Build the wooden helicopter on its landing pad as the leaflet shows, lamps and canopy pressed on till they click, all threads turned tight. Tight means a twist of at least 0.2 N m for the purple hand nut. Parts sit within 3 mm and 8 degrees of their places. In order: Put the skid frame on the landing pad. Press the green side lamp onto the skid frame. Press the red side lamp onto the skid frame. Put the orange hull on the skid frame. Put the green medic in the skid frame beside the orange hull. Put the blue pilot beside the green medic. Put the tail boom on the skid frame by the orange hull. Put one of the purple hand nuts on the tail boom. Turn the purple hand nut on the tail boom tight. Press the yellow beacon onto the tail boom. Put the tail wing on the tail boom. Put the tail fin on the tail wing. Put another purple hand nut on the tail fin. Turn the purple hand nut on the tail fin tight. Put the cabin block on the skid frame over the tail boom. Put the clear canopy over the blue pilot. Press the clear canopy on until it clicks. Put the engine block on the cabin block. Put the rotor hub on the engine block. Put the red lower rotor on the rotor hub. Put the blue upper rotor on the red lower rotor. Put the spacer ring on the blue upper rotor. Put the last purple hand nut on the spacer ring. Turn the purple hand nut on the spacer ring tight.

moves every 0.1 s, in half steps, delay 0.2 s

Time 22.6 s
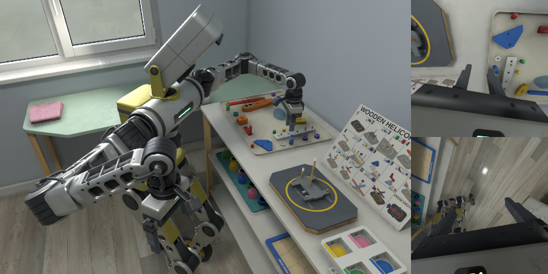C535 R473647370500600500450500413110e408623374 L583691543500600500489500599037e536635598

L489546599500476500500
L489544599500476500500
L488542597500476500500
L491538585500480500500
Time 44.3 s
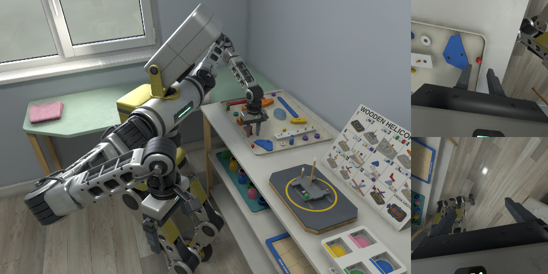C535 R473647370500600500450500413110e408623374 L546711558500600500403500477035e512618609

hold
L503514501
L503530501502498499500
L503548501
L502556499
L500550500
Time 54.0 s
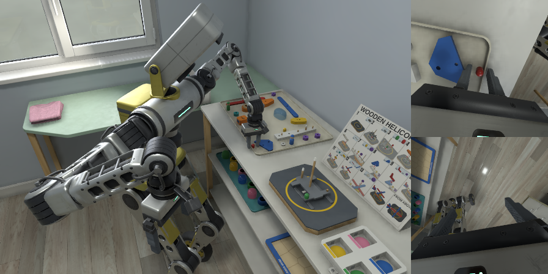C535 R473647370500600500450500413110e408623374 L547727558500600501403500477035e521626607

hold
hold
hold
hold
hold
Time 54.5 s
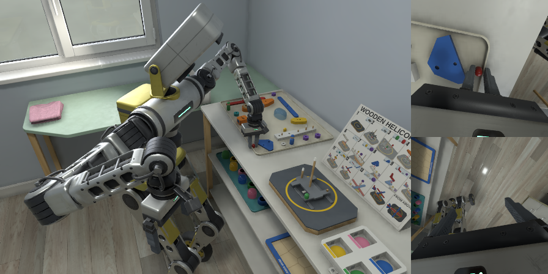C535 R473647370500600500450500413110e408623374 L547727558499600501403500476021e521626607

hold
hold
hold
hold
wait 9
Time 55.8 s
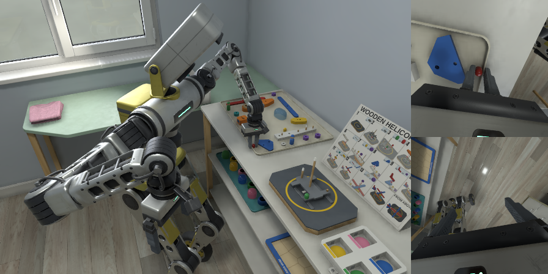C535 R473647370500600500450500413110e408623374 L547727558499600501403500475020e521626607

hold
hold
hold
hold
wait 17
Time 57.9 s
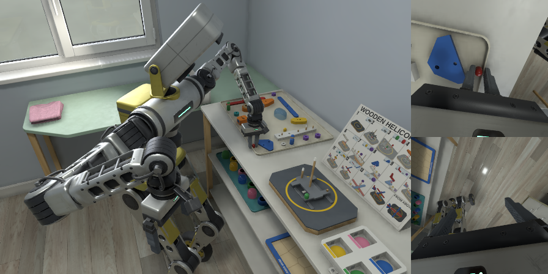C535 R473647370500600500450500413110e408623374 L547727558499600501403500475020e521626607

hold
hold
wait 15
L500500500500504500515
hold
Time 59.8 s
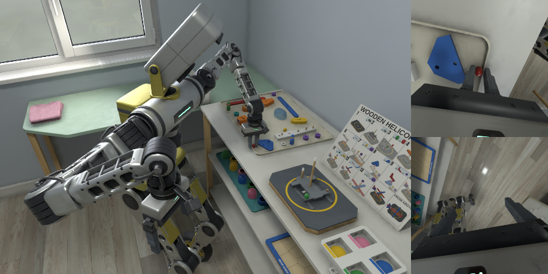C535 R473647370500600500450500413110e408623374 L547727558499600501403500475020e521626607

L500500500
hold
hold
L500484500
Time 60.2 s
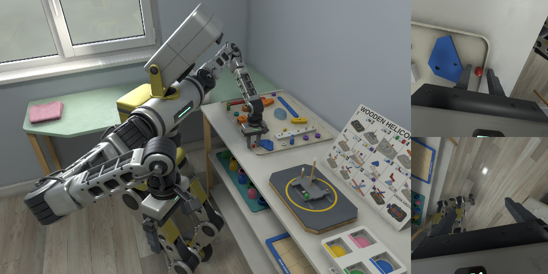C535 R473647370500600500450500413110e408623374 L547727558499600501403500477035e521626607

L500464500
L500444500
L500434500
L500442500
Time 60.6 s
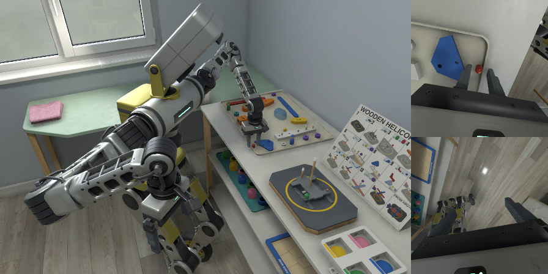C535 R473647370500600500450500413110e408623374 L547723558499600501403500477035e519625607

L500460500
L500478500e485498505
hold
hold
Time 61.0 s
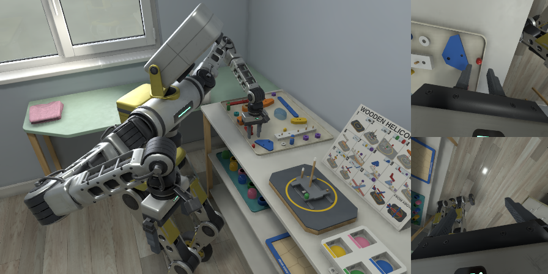C535 R473647370500600500450500413110e408623374 L547712558500600501403500477035e513619609

hold
hold
L500516500499500498500
L503532501
L503546501
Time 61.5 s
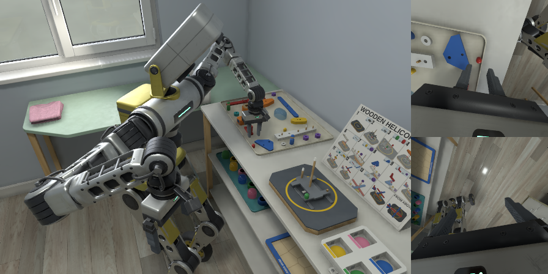C535 R473647370500600500450500413110e408623374 L547711558499600501403500477035e512620609

L501554502
L500552500
L500540500
L500530500
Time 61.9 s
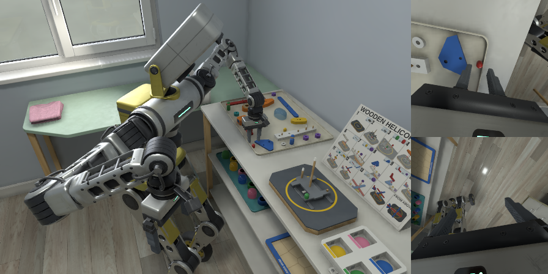C535 R473647370500600500450500413110e408623374 L547720558500600500403500477035e517623608

L500522500
hold
hold
L500500500
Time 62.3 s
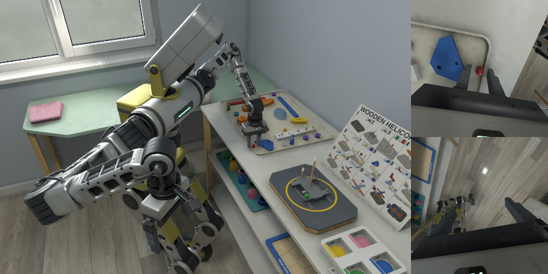C535 R473647370500600500450500413110e408623374 L547727558500600500403500477035e520626607

L500500500500500500465
hold
hold
hold
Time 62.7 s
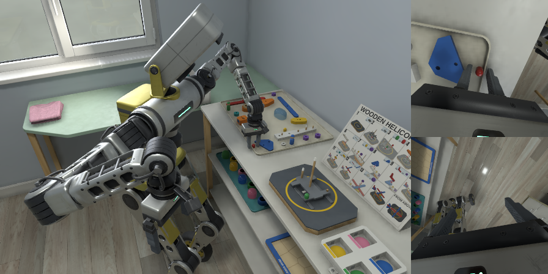C535 R473647370500600500450500413110e408623374 L547727558500600500403500477021e521626607

hold
hold
hold
hold
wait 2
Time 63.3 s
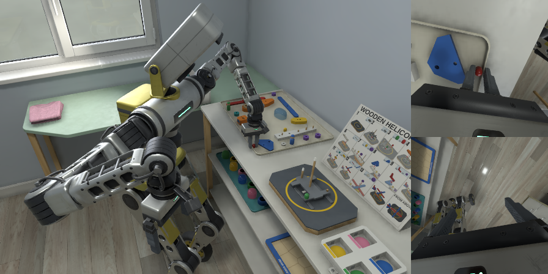C535 R473647370500600500450500413110e408623374 L547727558500600500403500475020e521626607

hold
hold
hold
hold
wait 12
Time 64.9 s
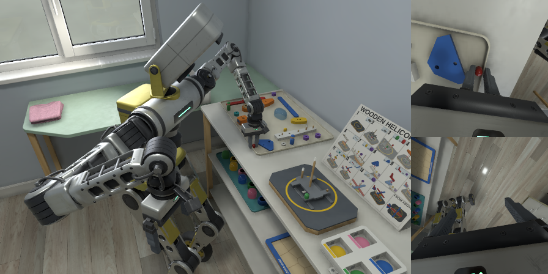C535 R473647370500600500450500413110e408623374 L547727558500600500403500475020e521626607

hold
hold
hold
hold
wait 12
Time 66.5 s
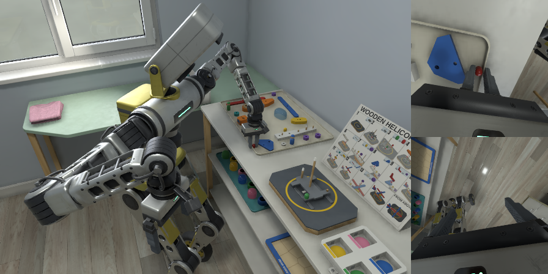C535 R473647370500600500450500413110e408623374 L547727558500600500403500475020e521626607

hold
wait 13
L500500500499504498515
hold
L500500500
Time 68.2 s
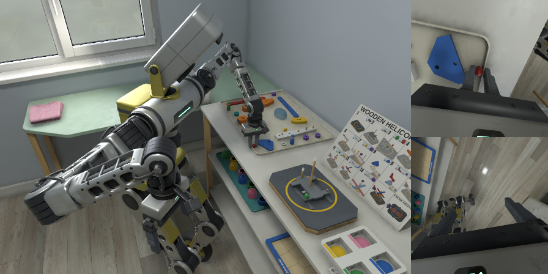C535 R473647370500600500450500413110e408623374 L547727558500600500403500475020e521626607

hold
L500498500
L500486500
L500472500
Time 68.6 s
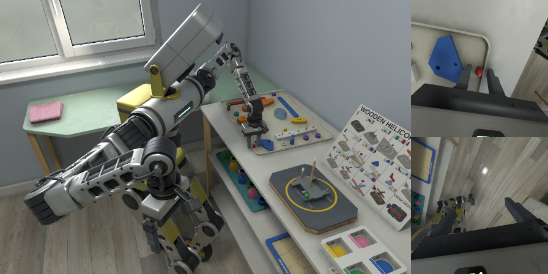C535 R473647370500600500450500413110e408623374 L547727558501600500403501477035e520626607

L500456500
L500446500
L498448501
L498456501
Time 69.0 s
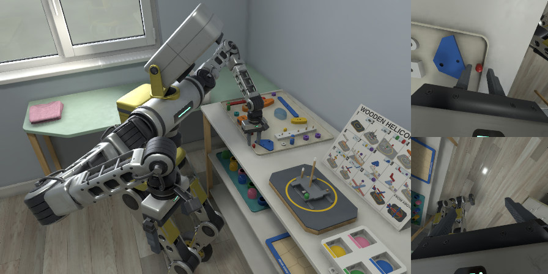C535 R473647370500600500450500413110e408623374 L548722558501600500403501477035e518623608

L500468500
L500480500
L500490500
hold
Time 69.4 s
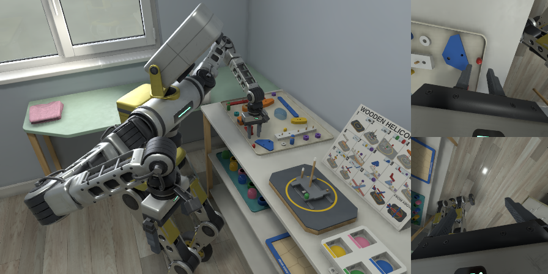C535 R473647370500600500450500413110e408623374 L547712558501600500403501477035e513619609

hold
hold
hold
L503500501504488503500
L501500502508476503500
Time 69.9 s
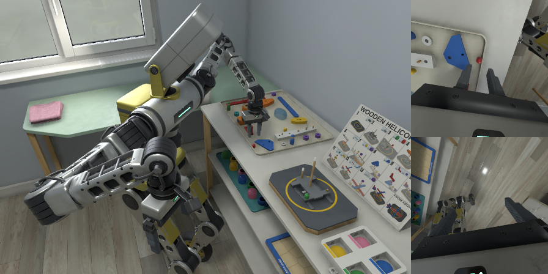C535 R473647370500600500450500413110e408623374 L547711558501600500403500477035e512618609

L502500504511464504500
L500500504514456506500
L502500504516448510500
L499500503517444512500
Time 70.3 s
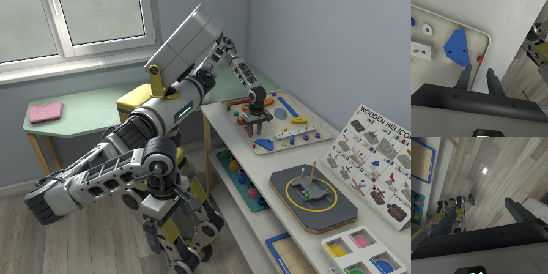C535 R473647370500600500450500413110e408623374 L548711559498600505409500458035e514620609

L499500503515440513500
L499498503514440515500
L498498501512440516500
L497498499511440517500
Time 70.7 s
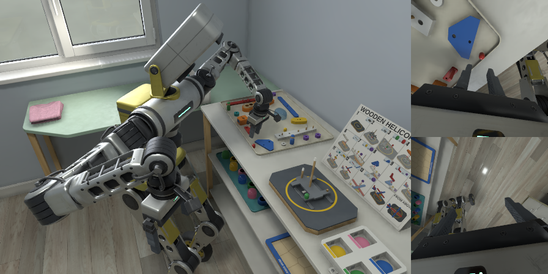C535 R473647370500600500450500413110e408623374 L547711560485598513434500425035e520625607

L497500499507440519500
L498498496505440520500
L498498496504442518500
L498498496503446519500
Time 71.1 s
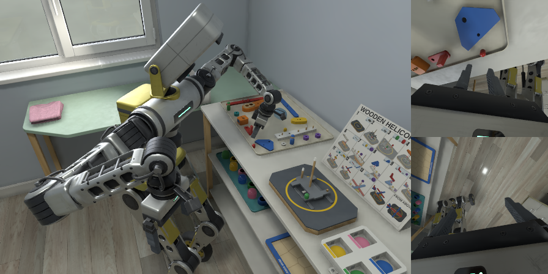C535 R473647370500600500450500413110e408623374 L547710559466594509473499404035e524629605

L500498496501456515500
L500498496499464512500
L501500497498472510500
L502500499499478507500
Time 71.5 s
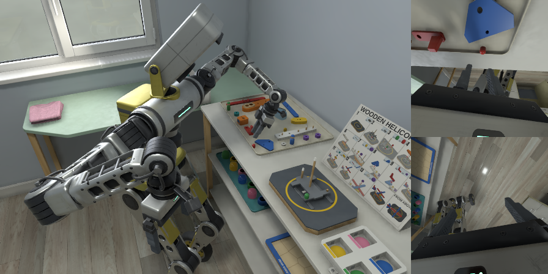C535 R473647370500600500450500413110e408623374 L547710558454589496510500400035e525629605

L501500497500488504500
hold
hold
hold
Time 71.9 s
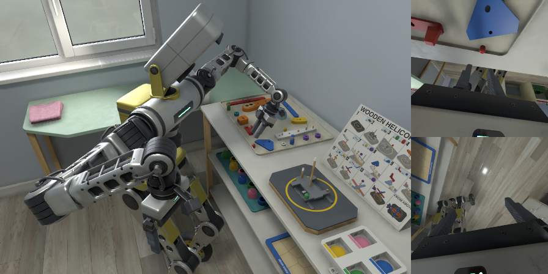C535 R473647370500600500450500413110e408623374 L547710558451586489523500403035e525629605

hold
L500514500499500498486
L500530500
L500548500
L500556500
L501552502
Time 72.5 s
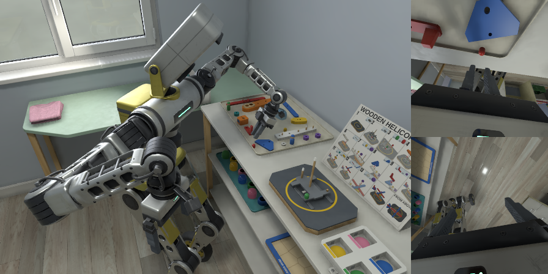C535 R473647370500600500450500413110e408623374 L547713558452587488523500403021e525630605

L499540503
L500530500
L500522500
L500512500
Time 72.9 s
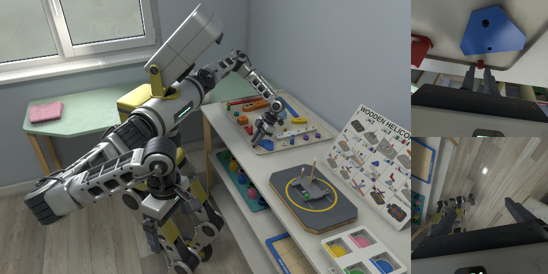C535 R473647370500600500450500413110e408623374 L547723558451587488523500403021e529634603

L500504500
hold
L500502500500500500479
hold
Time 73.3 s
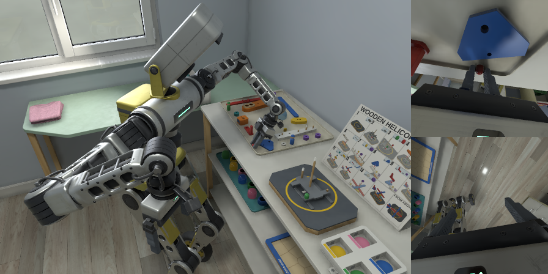C535 R473647370500600500450500413110e408623374 L547726558451587488523500403021e529636602

hold
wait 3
L499484503
L502460499
L511432490
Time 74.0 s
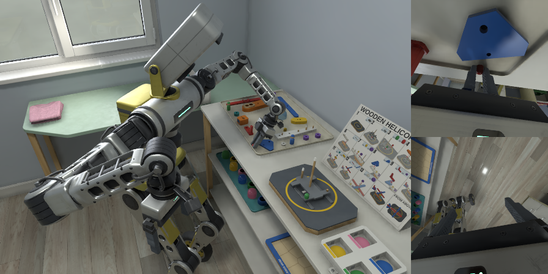C535 R473647370500600500450500413110e408623374 L547726558451587488523499403016e530636602

L522418476500498500500
L542430450500488500500
L562452427500478500500
L571466414499472503500
